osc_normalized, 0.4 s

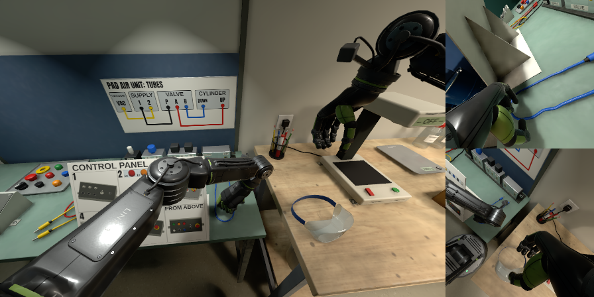R 417 -276 355, -50 0 -86, 84 25 -49, 45, tips 15 17 124, 21 77 125, 4 77 125, -12 77 122, -27 80 109. L 449 -34 25, -3 -6 -100, 28 -96 5, 21, tips 17 -22 106, 17 -72 107, 6 -44 74, -10 -40 66, -21 -39 59. Base. Head 0 37. Camera 111 -3 576, 80 1 -60, 1 -100 0

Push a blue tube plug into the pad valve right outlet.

[0.000, 0.000, 0.000, 0.000, 0.000, 0.000, 0.06, 0.000, 0.000, 0.000, 0.000, 0.000, 0.000, 0.000, 0.000, 0.000, 0.000, 0.000, 0.000, 0.000, 0.000, 0.000, 0.000, 0.002, 0.397, 0.000, 0.000, 0.000, 0.56, 0.000, 0.000, 0.000, 0.000, 0.000, 0.000, 0.000, 0.000, 0.000, 0.000, 0.000, 0.000, 0.000, 0.000, 0.000, 0.000, 0.000, 0.000, 0.000, 0.000]
